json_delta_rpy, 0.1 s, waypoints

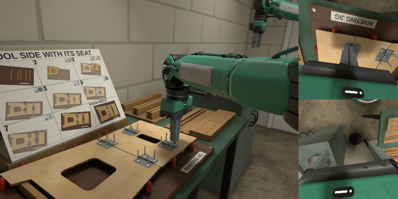R 458 -343 320, 0 0 -100, 0 100 0, 110. L 499 439 54, 0 0 -100, 1 100 0, 2. Base. Camera 218 972 338, 56 -78 -27, -81 -59 4

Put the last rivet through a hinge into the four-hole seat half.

{"right": {"position": {"x": -0.2, "y": -0.4, "z": 0.0}, "rotation": {"roll": 0.0, "pitch": -0.1, "yaw": 0.0}}, "left": {"position": {"x": 0.0, "y": -0.1, "z": 0.9}, "rotation": {"roll": -0.3, "pitch": -0.3, "yaw": 0.0}, "grip": 0.15}}
